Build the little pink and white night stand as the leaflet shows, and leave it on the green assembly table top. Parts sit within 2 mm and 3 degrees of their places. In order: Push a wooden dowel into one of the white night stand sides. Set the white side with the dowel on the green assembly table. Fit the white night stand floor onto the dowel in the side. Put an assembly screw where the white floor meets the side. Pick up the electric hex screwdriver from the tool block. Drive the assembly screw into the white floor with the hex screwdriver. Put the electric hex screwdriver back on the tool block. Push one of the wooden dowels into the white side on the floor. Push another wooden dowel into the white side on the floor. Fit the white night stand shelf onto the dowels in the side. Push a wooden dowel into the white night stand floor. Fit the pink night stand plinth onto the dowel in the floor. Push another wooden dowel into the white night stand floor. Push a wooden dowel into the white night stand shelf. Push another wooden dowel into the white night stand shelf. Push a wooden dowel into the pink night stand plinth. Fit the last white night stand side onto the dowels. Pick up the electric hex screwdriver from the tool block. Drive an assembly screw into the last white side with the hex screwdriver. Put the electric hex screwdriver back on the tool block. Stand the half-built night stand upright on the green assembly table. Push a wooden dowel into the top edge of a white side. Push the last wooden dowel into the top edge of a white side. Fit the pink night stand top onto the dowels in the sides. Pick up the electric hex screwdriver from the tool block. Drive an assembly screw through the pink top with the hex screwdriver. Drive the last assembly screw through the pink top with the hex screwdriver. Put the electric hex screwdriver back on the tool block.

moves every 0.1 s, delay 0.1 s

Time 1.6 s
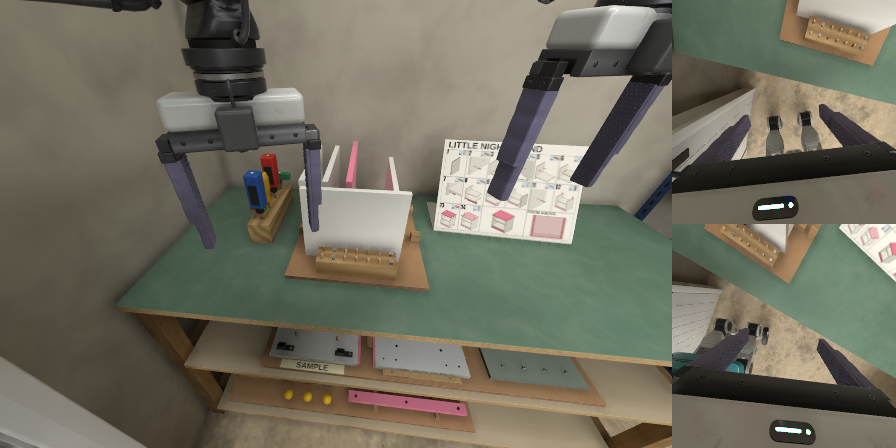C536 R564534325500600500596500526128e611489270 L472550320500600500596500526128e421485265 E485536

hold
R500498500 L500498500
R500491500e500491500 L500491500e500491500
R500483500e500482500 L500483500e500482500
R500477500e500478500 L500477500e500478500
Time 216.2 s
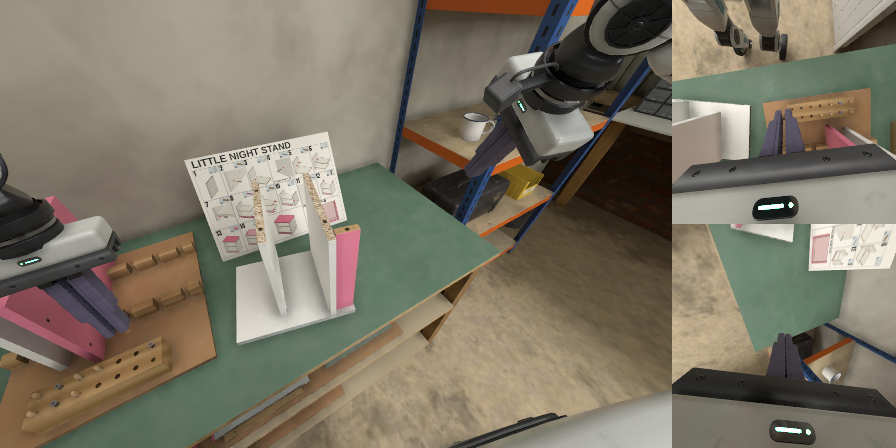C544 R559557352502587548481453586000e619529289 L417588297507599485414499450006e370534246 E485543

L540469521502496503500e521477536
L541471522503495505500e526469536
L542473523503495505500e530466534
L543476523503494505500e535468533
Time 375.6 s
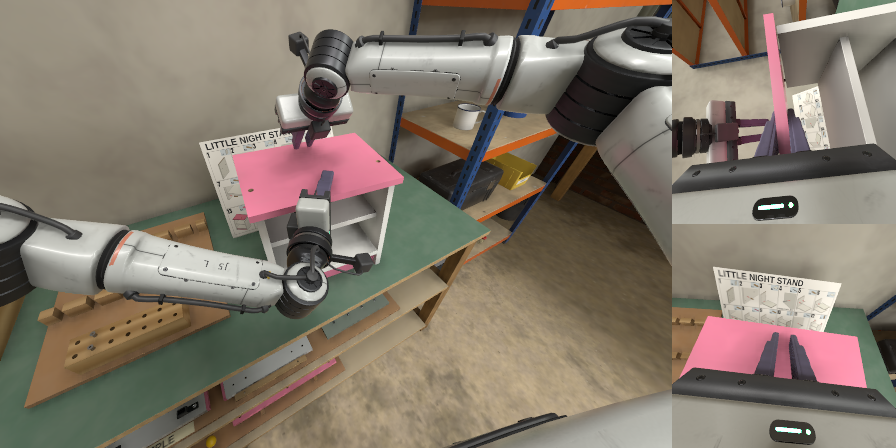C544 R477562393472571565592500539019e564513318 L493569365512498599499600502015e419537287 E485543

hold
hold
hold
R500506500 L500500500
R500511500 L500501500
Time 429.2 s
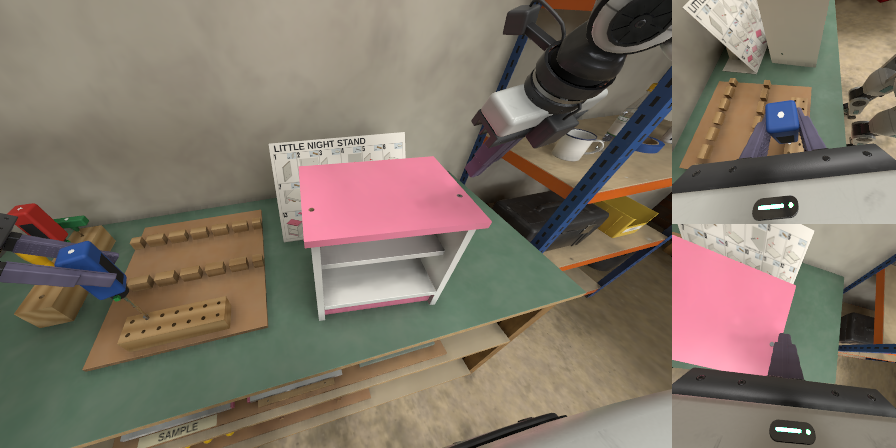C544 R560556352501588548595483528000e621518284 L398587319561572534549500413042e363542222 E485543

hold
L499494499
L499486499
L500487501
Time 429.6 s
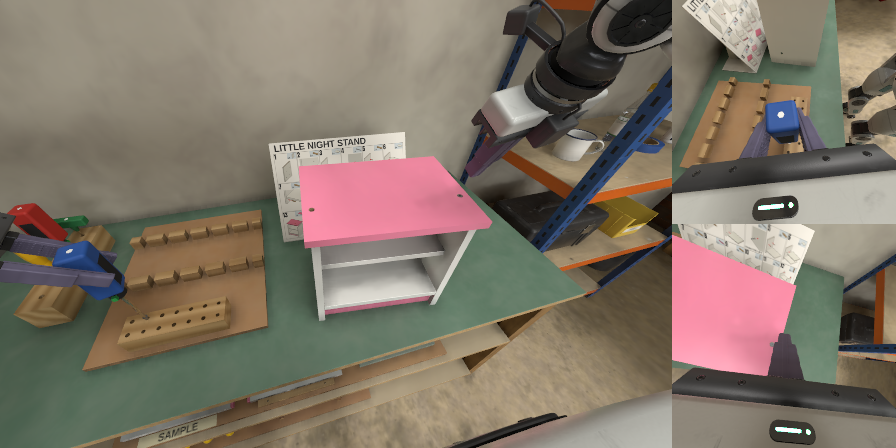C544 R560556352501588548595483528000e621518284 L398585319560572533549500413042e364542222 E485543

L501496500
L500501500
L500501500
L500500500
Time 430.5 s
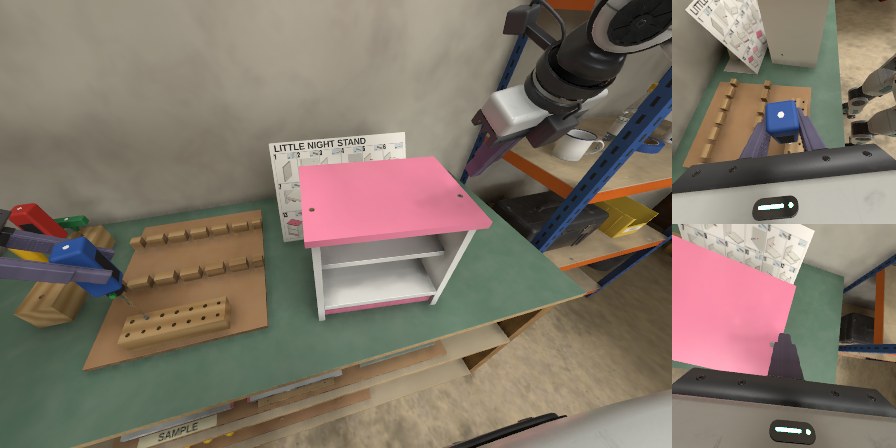C544 R560556352501588548595483528000e621518284 L398585319560572533549500413042e364542222 E485543

L500503500
hold
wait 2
L500500499
L500502499
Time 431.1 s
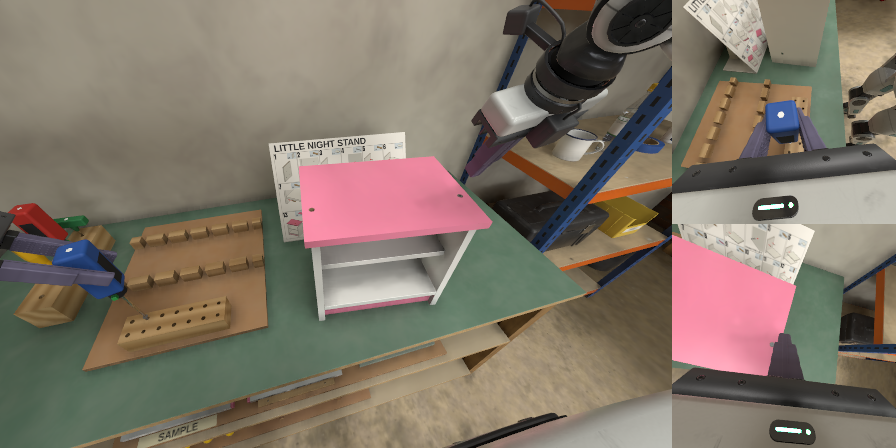C544 R560556352501588548595483528000e621518284 L398586319560572533549500413042e364542222 E485543

L500504500
L500505500
L499506500
L500507500
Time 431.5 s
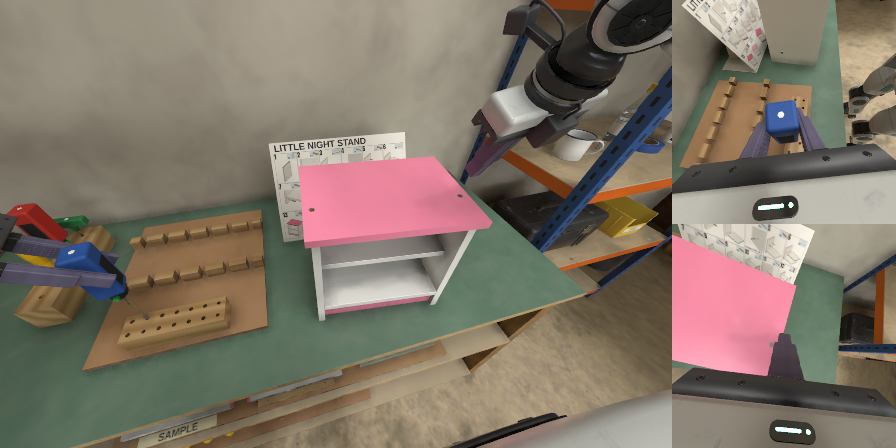C544 R560556352501588548595483528000e621518284 L398588319561572533548500413042e363543222 E485543

L500507500
hold
L500504500
L500502499
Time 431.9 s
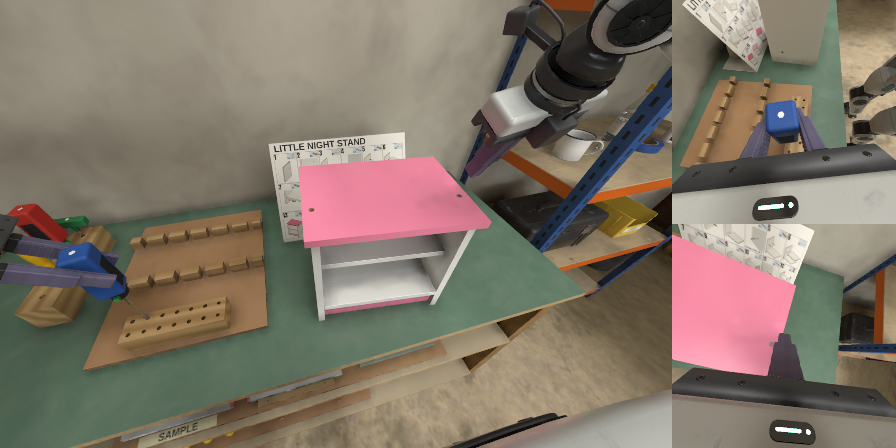C544 R560557352501588548595483528000e621519284 L397588319560572534549500413042e363543222 E485543

hold
L500501500
hold
hold
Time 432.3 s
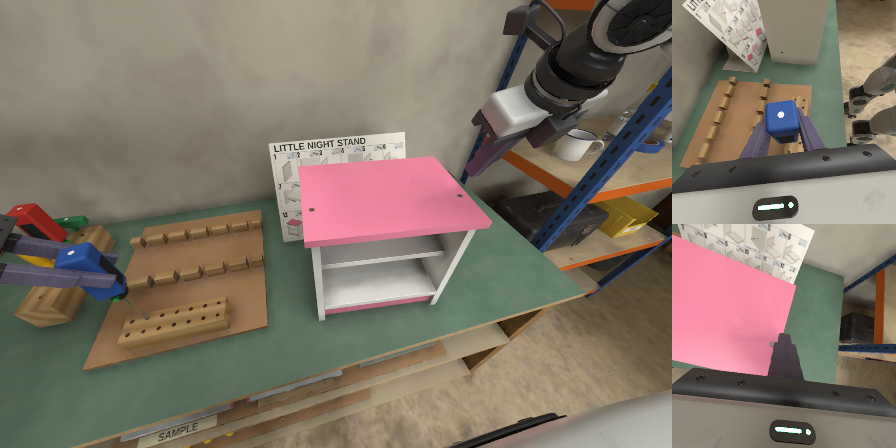C544 R560556352501588548595483528000e621518284 L397588319560572533549500413042e364543222 E485543

hold
hold
hold
hold
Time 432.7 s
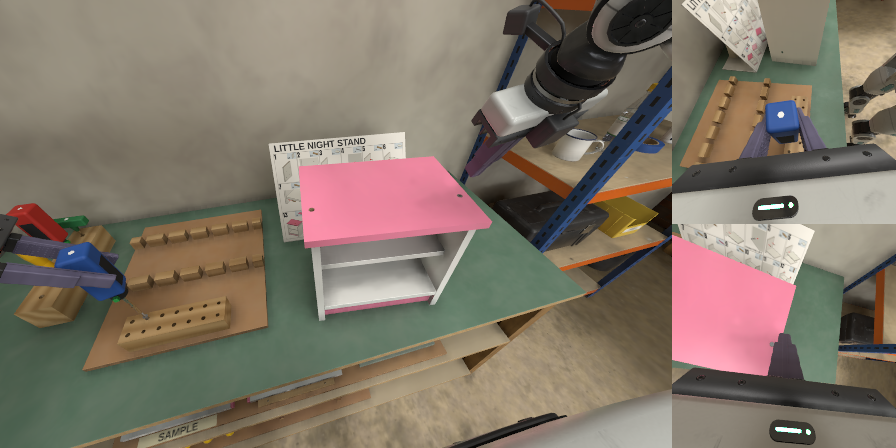C544 R560556352501588548595483528000e621518284 L397588319560572533549500413042e364543222 E485543

hold
hold
hold
hold
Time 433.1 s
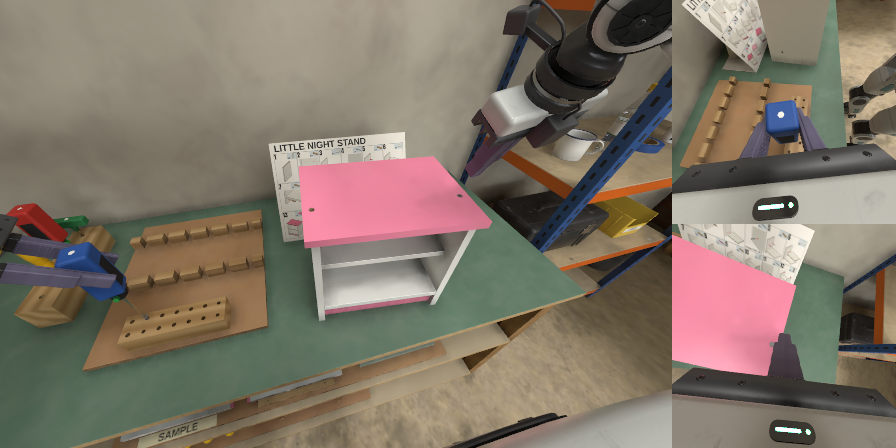C544 R560556352501588548595483528000e621518284 L397588319560572533549500413042e364543222 E485543

hold
hold
hold
hold
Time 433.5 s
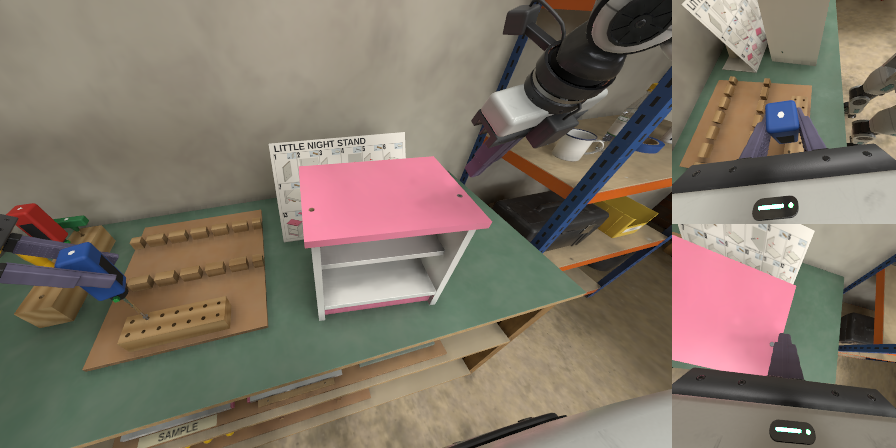C544 R560556352501588548595483528000e621518284 L397588319560572533549500413042e364543222 E485543

hold
hold
hold
hold
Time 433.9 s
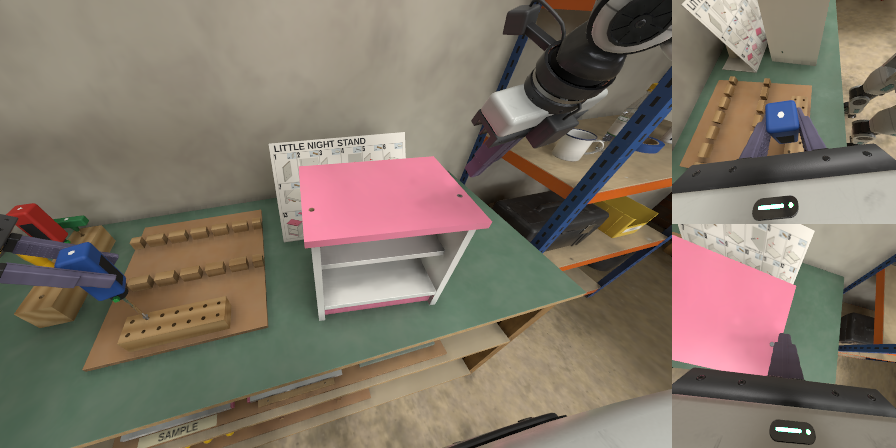C544 R560556352501588548595483528000e621518284 L397588319560572533549500413042e364543222 E485543

hold
hold
hold
hold
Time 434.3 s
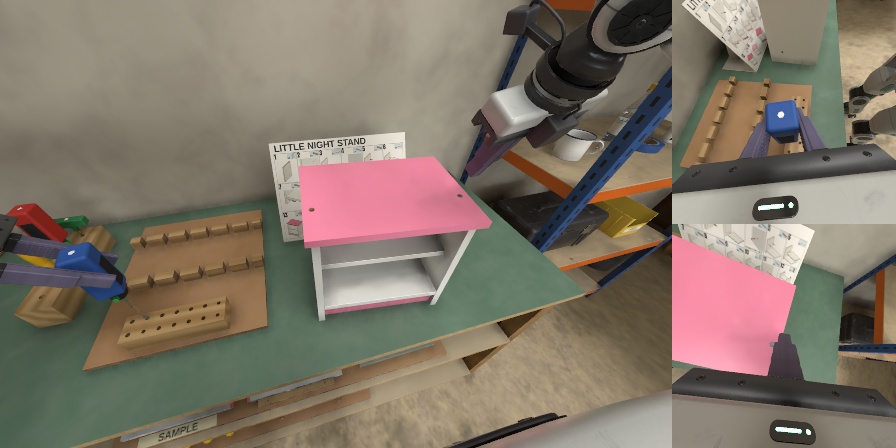C544 R560556352501588548595483528000e621518284 L397588319560572533549500413042e364543222 E485543

hold
hold
hold
hold
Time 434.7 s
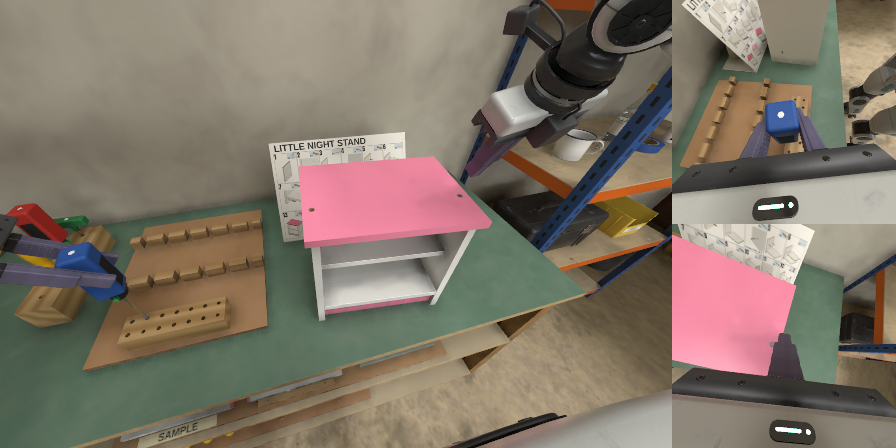C544 R560556352501588548595483528000e621518284 L397588319560572533549500413042e364543222 E485543

L500487500e499492502
L500472500e499489503
L500462500
L503464500
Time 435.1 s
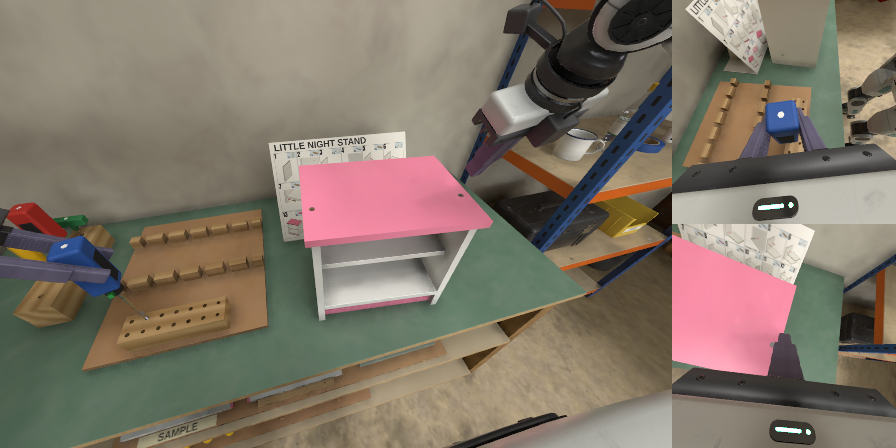C544 R560556352501588548595483528000e621518284 L397580319560573533549499413042e363539222 E485543

L513465503500502500500
L525466506500503500500
L535466508500504500500
L540467508500504500500
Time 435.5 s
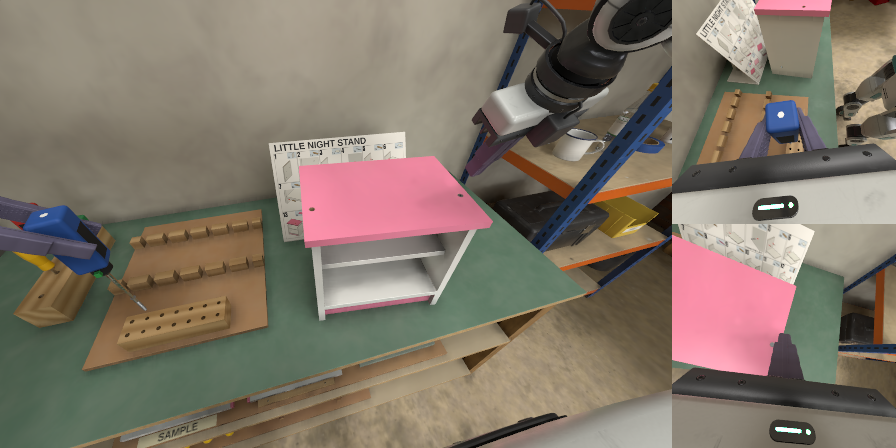C544 R560556352501588548595483528000e621518284 L405565321561573531546499411042e364536229 E485543

L541468508501504500500
L541468508501505499500
L541468508500505499500e510486528
L541468509500504500500e512484529
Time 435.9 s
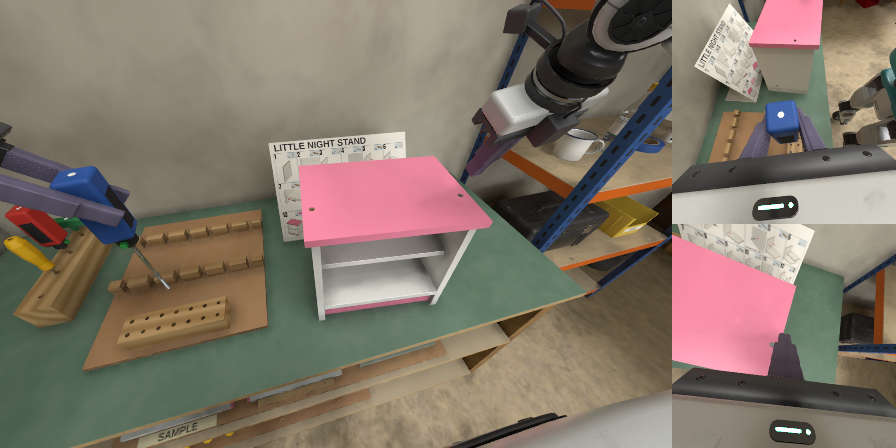C544 R560556352502588548595483528000e621518284 L423552324563573527540499408042e368532241 E485543

L541469509500504500500e514484529
L542470508500504499500e516484529
L542470508501505499500
L543471508501505500500
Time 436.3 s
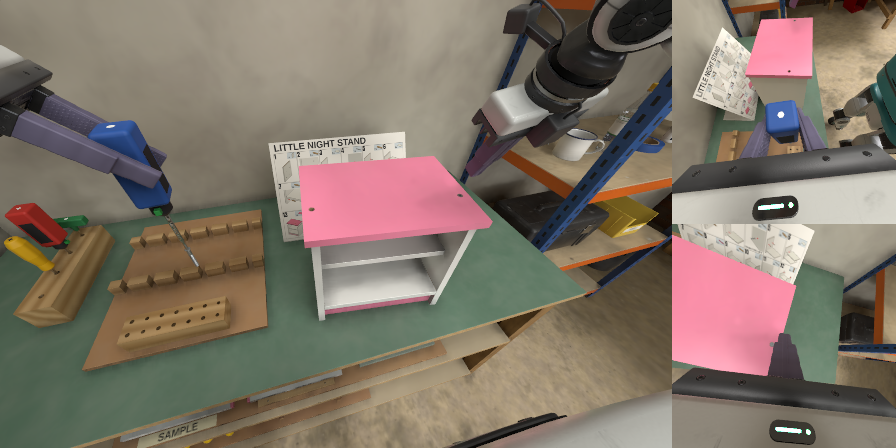C544 R560556352502588548595483528000e621518284 L444537329565573522532499405042e375525254 E485543

L543471509501504500500
L543472509500504500500
L544473509500505500500e529480525
L544474510501505499500e531477523
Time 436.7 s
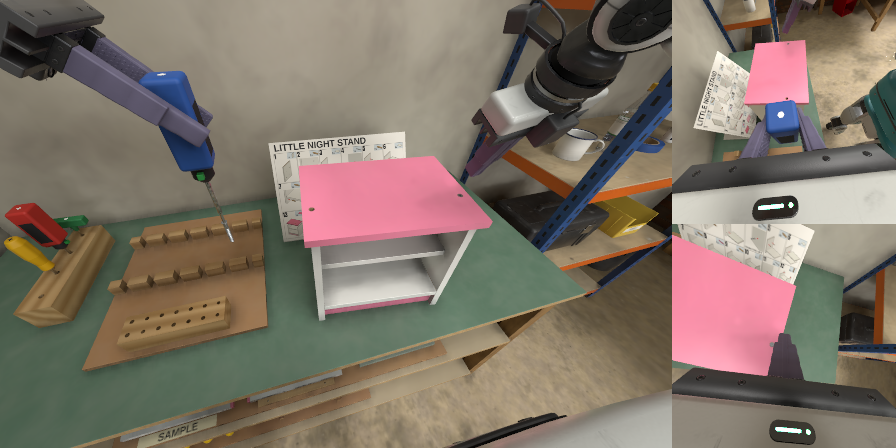C544 R560556352502588548595483528000e621518284 L461526332566573517526499404042e387517267 E485543

L544474510501504499500
L544474509501504500500
L545474509501505500500
L543478508500505500500
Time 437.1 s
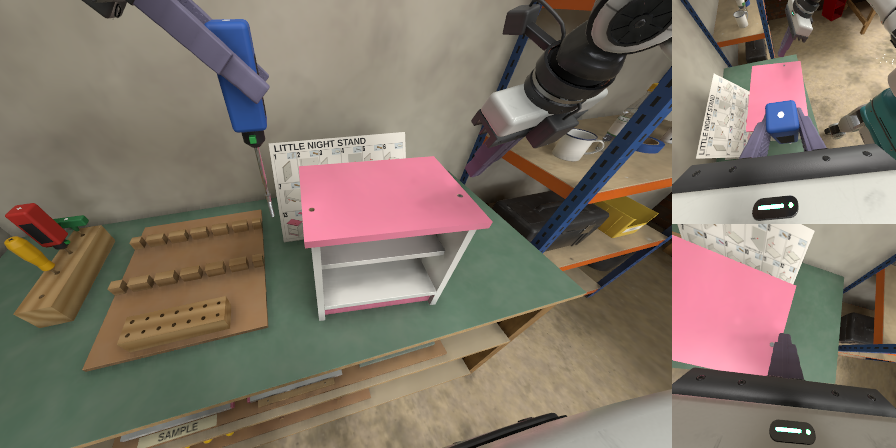C544 R560556352502588548595483528000e621518284 L480515336567573513519500402042e405507276 E485543

L531492506
L517505503501501499500
L505507502
L500503501
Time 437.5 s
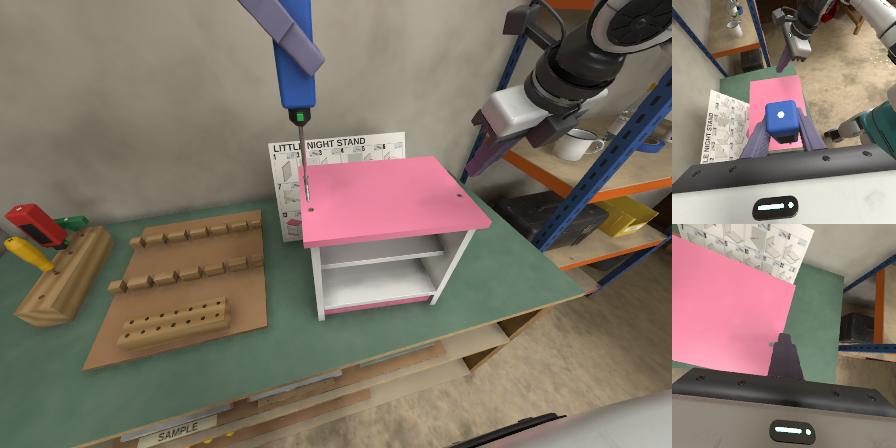C544 R560556352501588548595483528000e621518284 L492513339568573510515500401042e412506279 E485543

hold
L501500499
hold
hold
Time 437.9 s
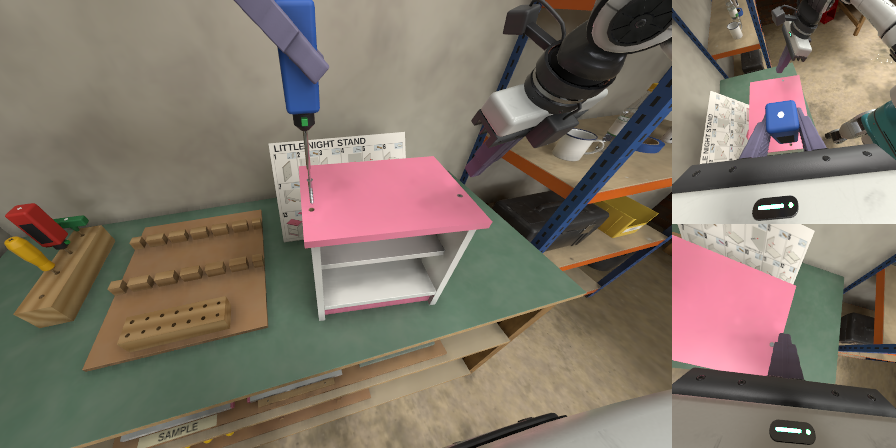C544 R560556352501588548595483528000e621518284 L492514339568572511515500401042e412507279 E485543

hold
hold
L499502500
L498506500
L499509499
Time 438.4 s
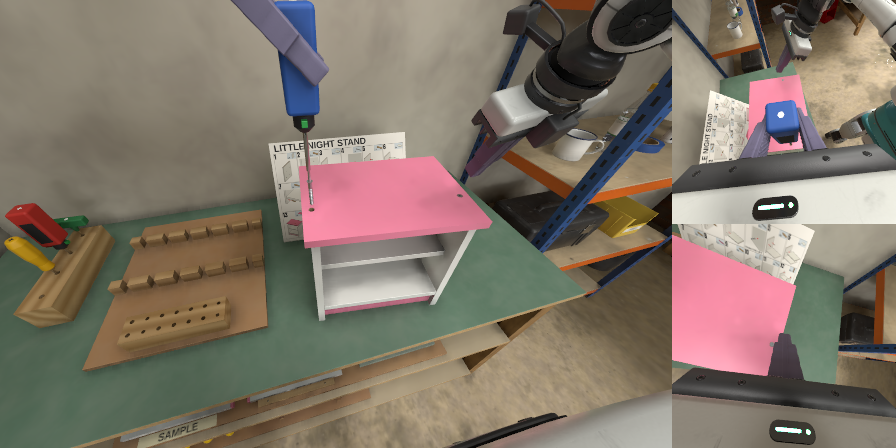C544 R560556352501588548595483528000e621518284 L492515339568572511515500401042e411508279 E485543

L500510499e494503499
L500511500
L500511500
L499512500500500501500
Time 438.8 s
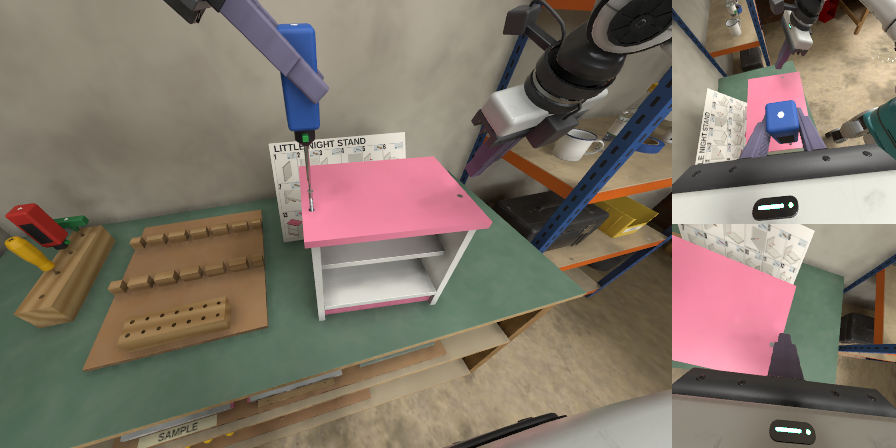C544 R560556352501588548595483528000e621518284 L492521339568572511515500401042e408510279 E485543

L499512499
L499509499
hold
L500509502498501501500
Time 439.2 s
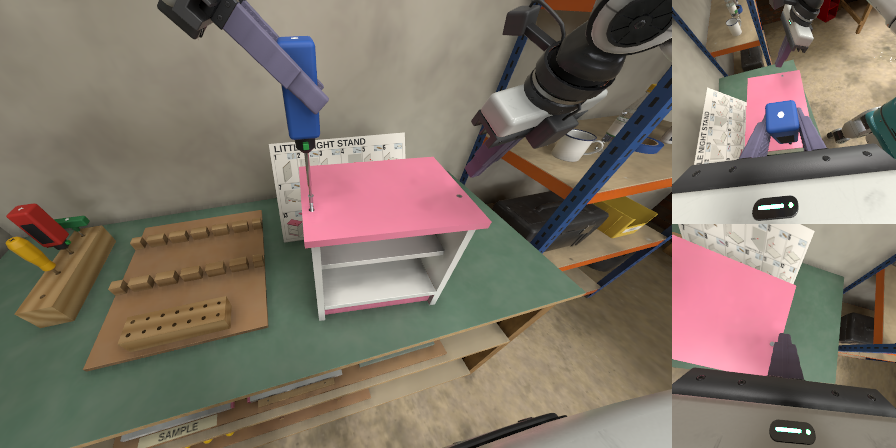C543 R560556352501588548595483528000e621519284 L492522339568572512516501401042e407512279 E485543

hold
L501510501
hold
L500509500
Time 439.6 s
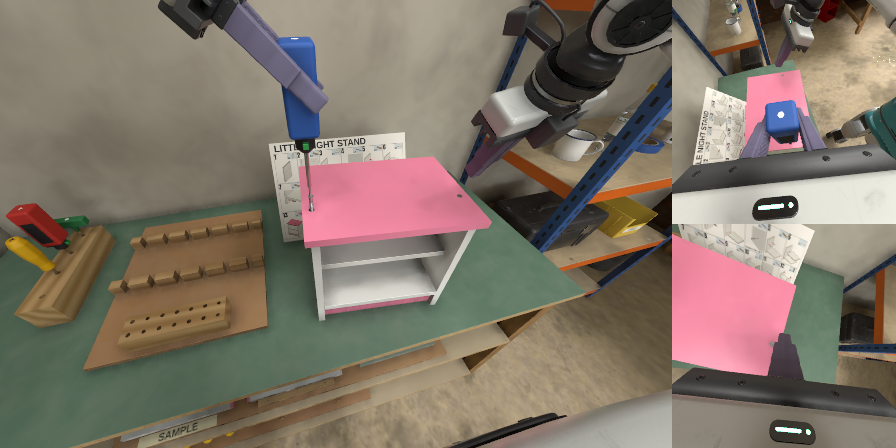C544 R560556352501588548595483528000e621519284 L492522339568572511515501401042e407512280 E485543

hold
L500509500
hold
hold
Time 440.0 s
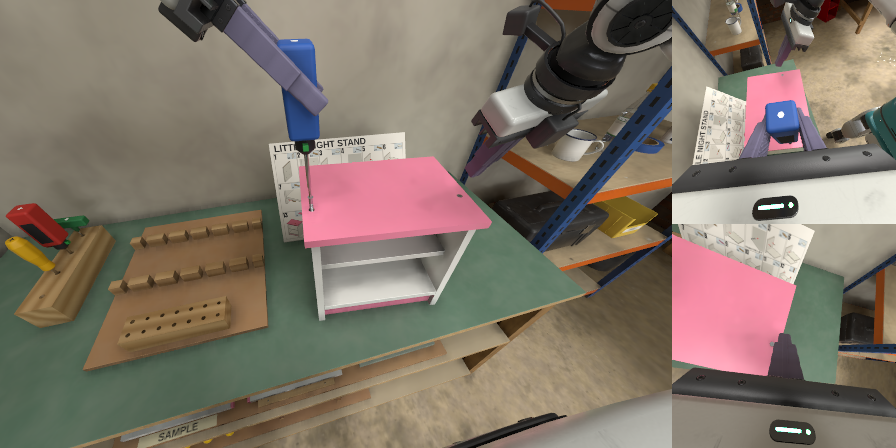C544 R560556352501588548595483528000e621518284 L492523339568572511516501401042e407512279 E485543

hold
L500508500
hold
hold
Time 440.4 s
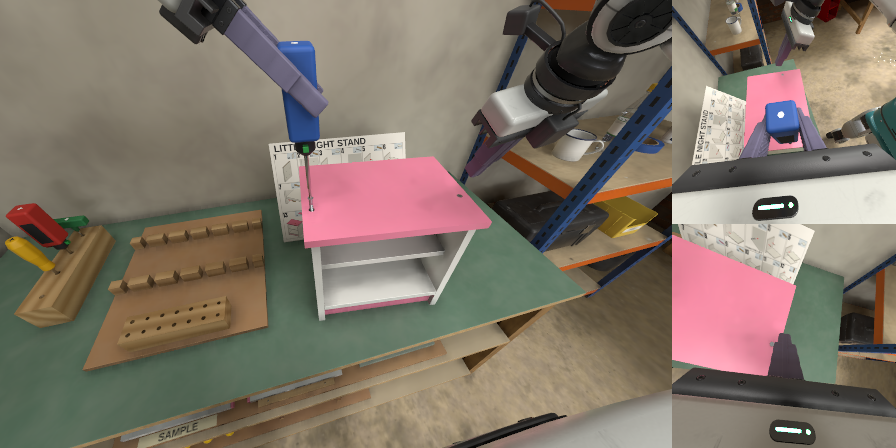C544 R560556352501588548595483528000e621518284 L492523339568572511516500401042e407512279 E485543

L501507500
L501507500
hold
hold
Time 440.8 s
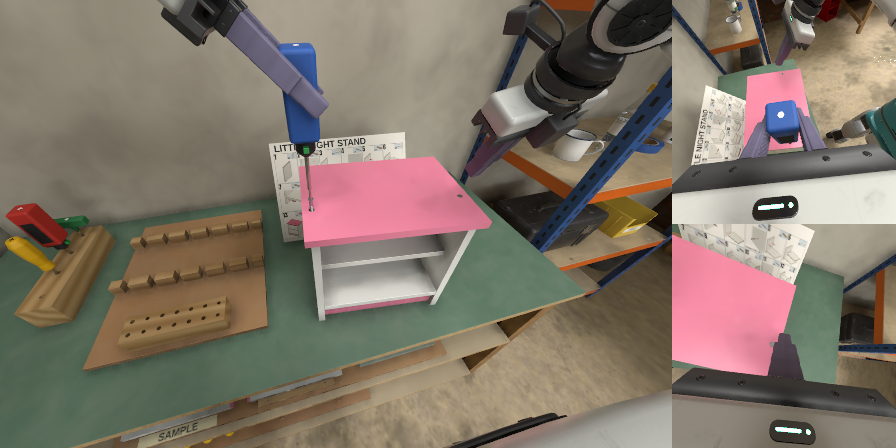C544 R560556352501588548595483528000e621518284 L492524339568572511516500401042e407512279 E485543

L500506500
L500506500
L500506499
L500506499
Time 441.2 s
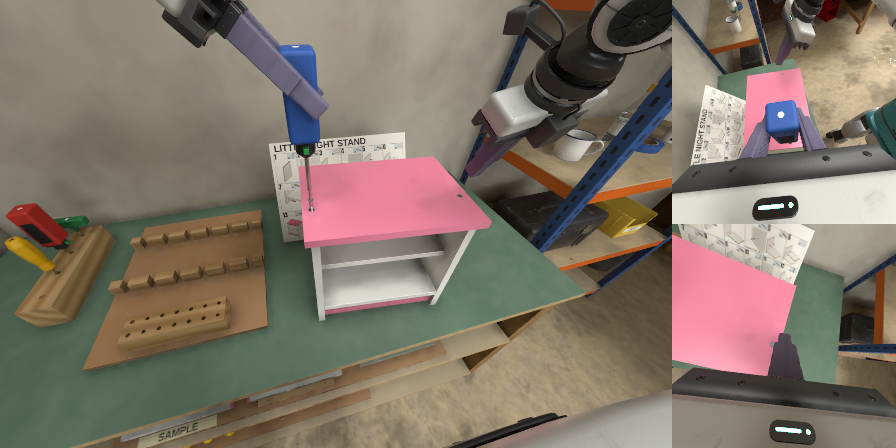C544 R560556352501588548595483528000e621518284 L492524339568572511516500401042e407513279 E485543

hold
L500506500
hold
L500506499
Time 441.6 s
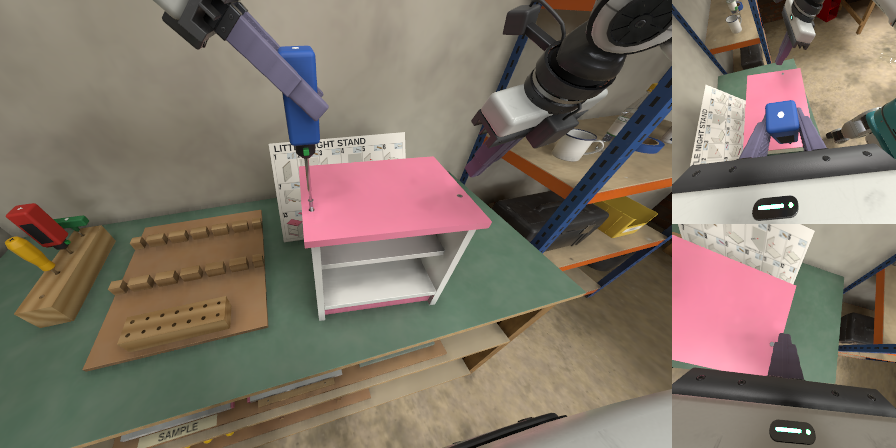C544 R560556352501588548595483528000e621518284 L492524339568572511516500401042e406513279 E485543

hold
L500506499
hold
L500506500
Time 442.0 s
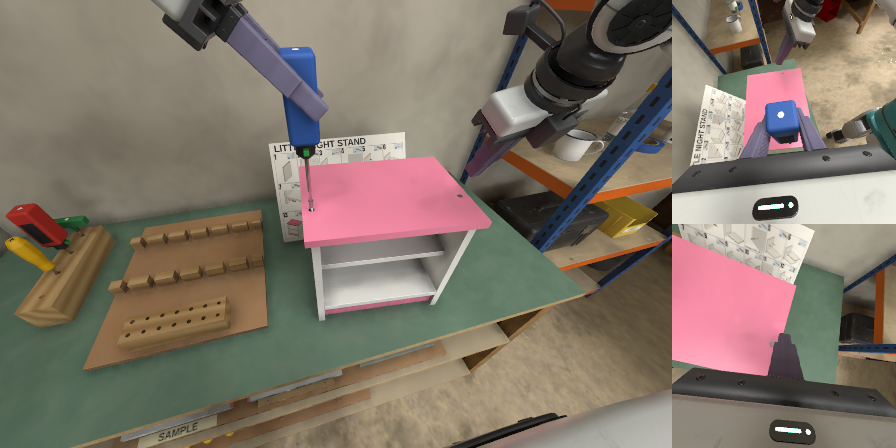C544 R560556352501588548595483528000e621518284 L492525339568572512516500401042e406513279 E485543

hold
L500506499
hold
L500506499
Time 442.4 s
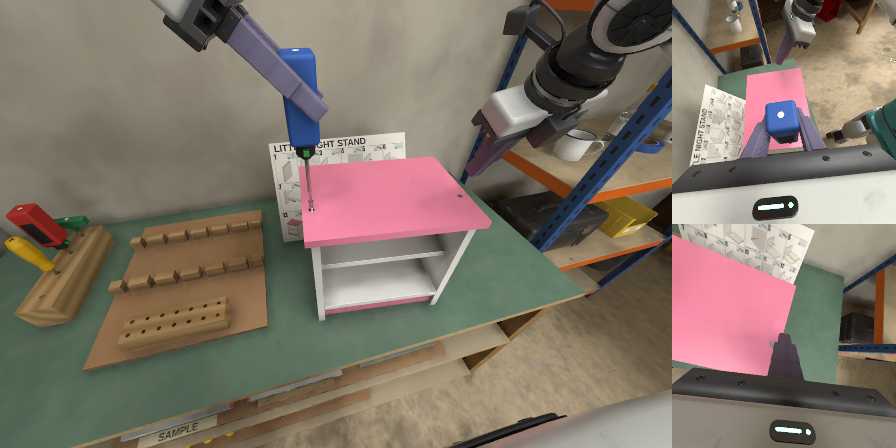C544 R560556352501588548595483528000e621518284 L492525339568572512517500401042e406513279 E485543

hold
hold
hold
hold
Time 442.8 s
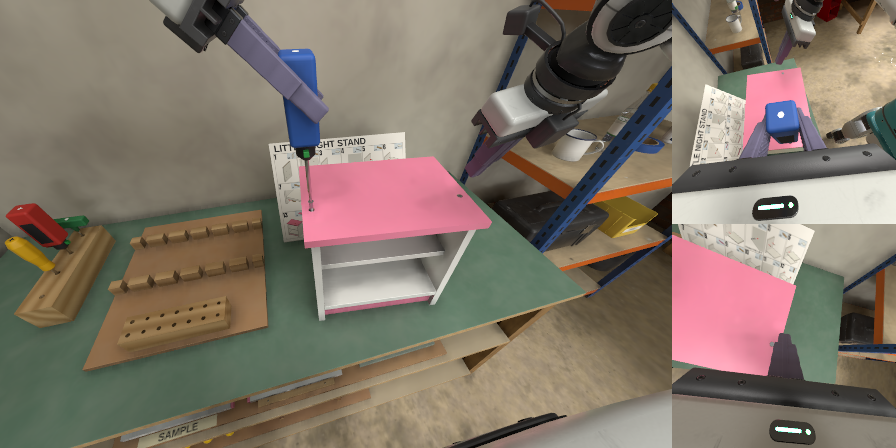C544 R560556352501588548595483528000e621518284 L492525339568572512517500401042e406513279 E485543

hold
hold
L500505500
hold
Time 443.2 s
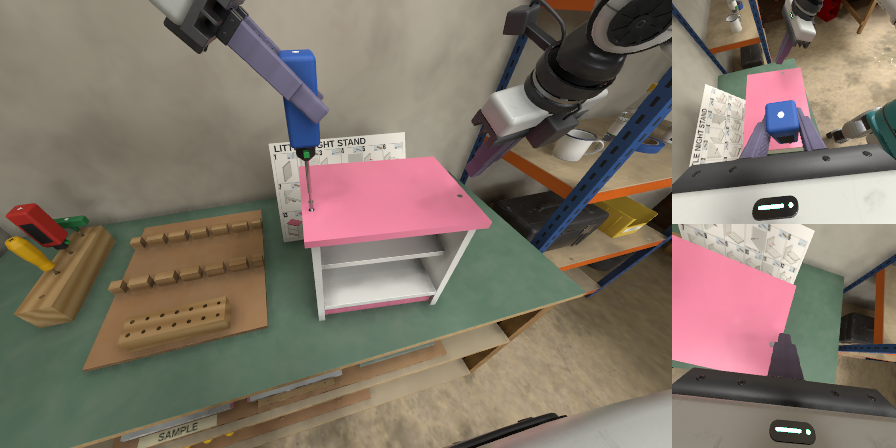C544 R560556352501588548595483528000e621518284 L492525339568572512517500401042e406513279 E485543

L500505499
hold
L500505499
hold
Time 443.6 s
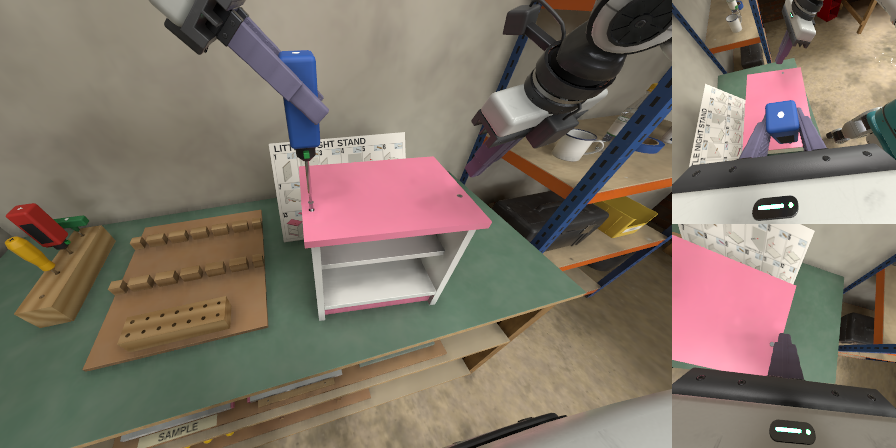C544 R560556352501588548595483528000e621518284 L492525339568572512517500401042e406514279 E485543

L500506499
hold
hold
L500506500
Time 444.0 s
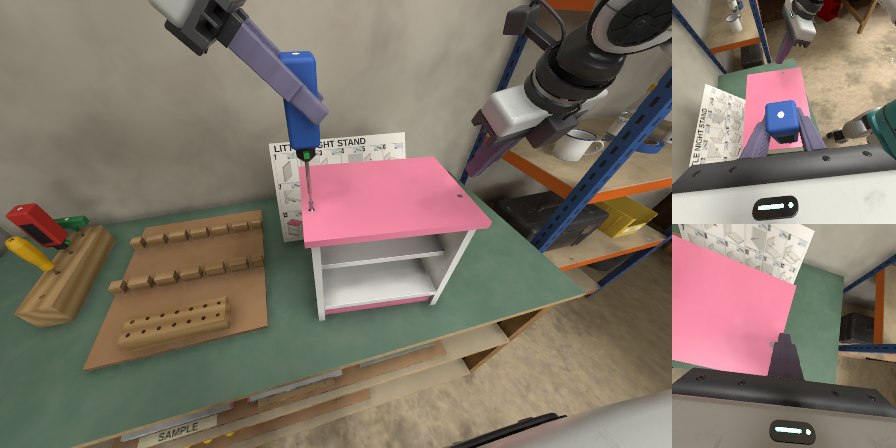C544 R560556352501588548595483528000e621518284 L492526339568572512517500401042e406514279 E485543

hold
hold
L500506499
L500507499
